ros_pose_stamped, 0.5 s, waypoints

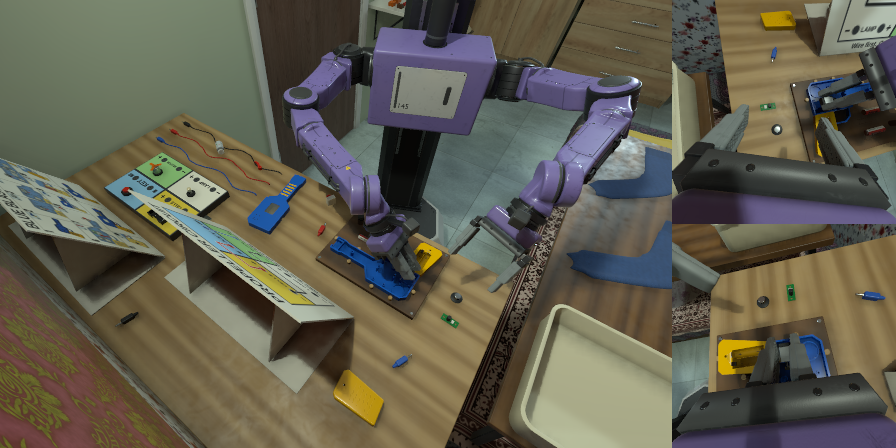R 677 3 63, 27 59 -76, 91 -42 0, 19. L 690 119 133, 43 -45 -78, -72 -70 0, 94. Base. Camera 1094 -91 707, -62 -11 -78, -19 98 1
right_pose: {position: {x: 0.6769, y: 0.0030, z: 0.0630}, orientation: {x: -0.790, y: -0.504, z: -0.293, w: 0.189}}
right_gripper: {position: 0.0188}
left_pose: {position: {x: 0.6901, y: 0.1192, z: 0.1330}, orientation: {x: 0.869, y: -0.369, z: 0.303, w: 0.128}}
left_gripper: {position: 0.0940}
base: {forward: 0.0000, left: 0.0000, turn_left: 0.000}

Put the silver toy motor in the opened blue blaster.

right_pose: {position: {x: 0.6792, y: 0.0039, z: 0.0556}, orientation: {x: -0.788, y: -0.506, z: -0.294, w: 0.190}}
right_gripper: {position: 0.0158}
left_pose: {position: {x: 0.6898, y: 0.1191, z: 0.1334}, orientation: {x: 0.869, y: -0.369, z: 0.303, w: 0.128}}
base: {forward: 0.0001, left: 0.0000, turn_left: 0.000}
